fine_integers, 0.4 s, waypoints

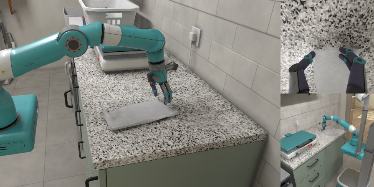R 645 -26 295, 21 2 -98, 29 -96 5, 57, tips 0 -37 122, 10 35 123, -10 35 123. Camera 308 -814 747, 27 85 -46, 96 -28 4
64505,-2623,29518,30751,4568,3290,5731,0,-3652,12243,967,3524,12348,-967,3513,12314

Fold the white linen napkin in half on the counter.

64600,-2866,28388,30750,4580,3296,5788,0,-3680,12244,967,3556,12349,-967,3547,12316
